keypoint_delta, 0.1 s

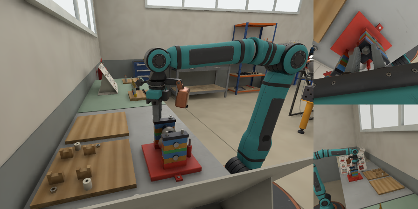R -1 269 597, 0 100 0, 33 0 94, 25. Base. Camera 1282, 0 34 94, 100 1 0

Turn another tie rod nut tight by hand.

R500500500501500500500500500 B500500500
